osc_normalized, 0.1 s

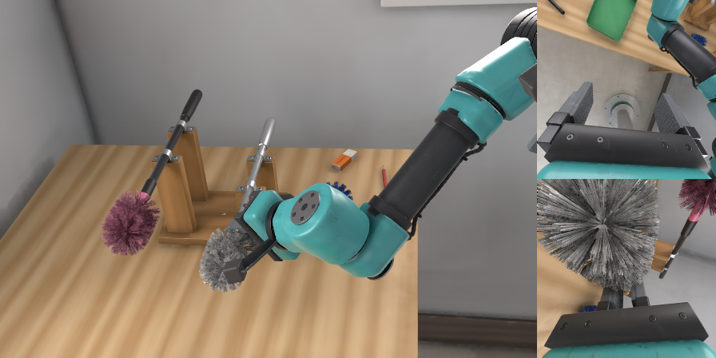R 888 -1 925, 68 -55 -49, 55 -6 83, 15. L 512 192 1144, 44 -5 -90, 1 -100 7, 94. Camera 730 769 1575, 12 -80 -59, -99 -7 -10

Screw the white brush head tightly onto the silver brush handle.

[-0.006, -0.001, -0.011, -0.020, -0.177, 0.004, 1.00, 0.000, -0.001, 0.000, 0.000, 0.000, 0.000, -1.00]
